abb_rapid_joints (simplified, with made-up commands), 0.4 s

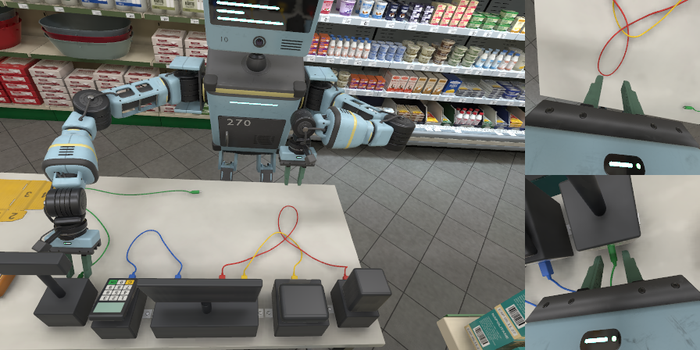R joints 120 51 -115 65 96 -50 15, 670 -460 920, 42 0 -91, 0 -100 0, 34. L joints 118 41 -84 131 89 -95 92, 386 140 1021, 18 0 -98, 3 -100 0, 34. Torso joints 438. Base. Camera 1048 -44 1665, -73 9 -68, 3 100 9
T_ROB_R: MoveAbsJ [119.8,50.6,-114.9,65.1,96.2,-50.1,15.1], v10, fine, tool0;
T_ROB_R: g_MoveTo 34.4;
T_ROB_L: MoveAbsJ [117.9,40.7,-84.2,131.3,88.5,-94.6,91.9], v10, fine, tool0;
T_ROB_L: g_MoveTo 33.6;
Set_torso [437.8];
Set_base [0.0,0.0,0.0];

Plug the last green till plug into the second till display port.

T_ROB_R: MoveAbsJ [125.6,58.6,-115.7,80.0,93.6,-52.8,14.1], v150, fine, tool0;
T_ROB_L: MoveAbsJ [117.7,40.6,-84.4,131.3,88.3,-94.5,91.9], v10, fine, tool0;
Set_torso [438.8];
Set_base [0.2,0.0,0.0];
